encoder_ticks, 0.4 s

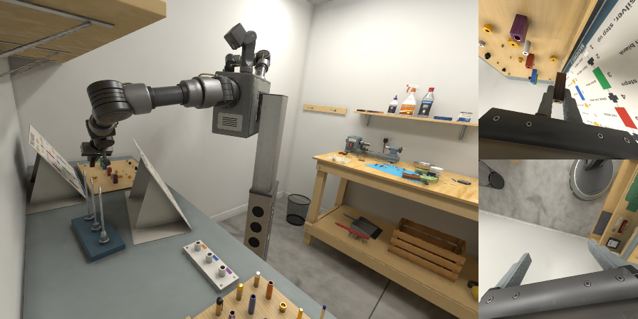R joints -2 133 5 110 -74 40 119, 359 -530 1316, 0 0 -100, 0 100 0, 110. L joints 75 62 -105 97 -11 -15 81, 639 373 1004, 72 -29 -63, 45 89 10, 18. Torso joints 869. Base. Camera -301 1072 1341, 29 -92 -28, -94 -33 9
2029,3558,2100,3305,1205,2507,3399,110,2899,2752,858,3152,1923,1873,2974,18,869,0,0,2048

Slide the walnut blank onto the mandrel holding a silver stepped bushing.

2030,3558,2099,3305,1205,2506,3399,110,2871,2946,818,3303,2088,1890,2845,13,869,0,0,2048
